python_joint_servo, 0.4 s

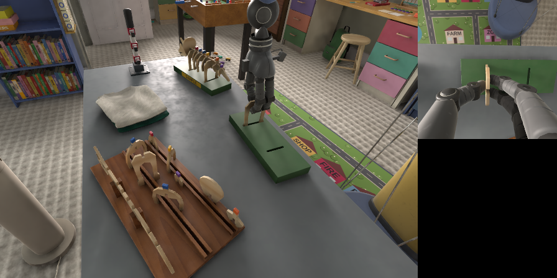R joints 110 44 -126 118 -62 8 64, 633 -236 99, -7 6 -100, -12 99 7, 0, tips 0 -12 176, 15 10 176, -15 11 177. Torso joints 664. Camera 913 324 500, -17 -72 -67, -98 21 2
arm.servo_j([1.921, 0.764, -2.198, 2.067, -1.086, 0.139, 1.119])
arm.gripper.move(0.000)
arm.move_thumb(0.000, -0.012, 0.176)
arm.move_index(0.015, 0.010, 0.176)
arm.move_middle(-0.015, 0.011, 0.177)
torso.move(0.664)

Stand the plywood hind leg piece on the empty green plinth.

arm.servo_j([1.906, 0.759, -2.204, 2.062, -1.083, 0.126, 1.129])
arm.move_thumb(0.000, 0.009, 0.166)
arm.move_index(0.015, -0.006, 0.169)
arm.move_middle(-0.015, -0.005, 0.171)
torso.move(0.663)
